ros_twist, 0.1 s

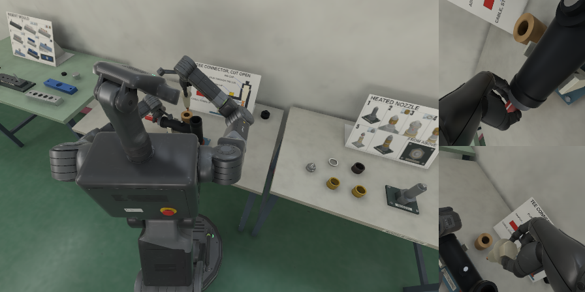R 527 -44 322, 0 0 -100, 99 10 0, 18, tips 15 24 124, 17 70 125, 7 45 63, -10 42 57, -22 41 51. L 539 147 112, -1 46 -89, -91 36 20, 23, tips 15 -27 124, 21 -65 126, 4 -66 125, -13 -61 121, -27 -62 110. Base. Camera -331 -190 996, 61 -2 -79, 0 -100 3

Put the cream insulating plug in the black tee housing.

right_twist: {linear: {x: -0.172, y: -0.045, z: 0.106}, angular: {x: 0.00, y: -0.01, z: 0.20}}
right_gripper: {position: 0.003}
right_thumb: {thumb_x: 0.000, thumb_y: 0.000, thumb_z: 0.000}
right_index: {index_x: 0.000, index_y: 0.000, index_z: 0.000}
right_middle: {middle_x: 0.000, middle_y: 0.000, middle_z: 0.000}
right_ring: {ring_x: 0.000, ring_y: 0.000, ring_z: 0.000}
right_little: {little_x: 0.000, little_y: 0.000, little_z: 0.000}
left_twist: {linear: {x: 0.000, y: 0.003, z: -0.001}, angular: {x: 0.00, y: 0.00, z: 0.00}}
left_gripper: {position: 0.009}
left_thumb: {thumb_x: 0.000, thumb_y: 0.000, thumb_z: 0.000}
left_index: {index_x: 0.000, index_y: 0.000, index_z: 0.000}
left_middle: {middle_x: 0.000, middle_y: 0.000, middle_z: 0.000}
left_ring: {ring_x: 0.000, ring_y: 0.000, ring_z: 0.000}
left_little: {little_x: 0.000, little_y: 0.000, little_z: 0.000}
cmd_vel: {linear: {x: 0.000, y: 0.000}, angular: {z: 0.00}}
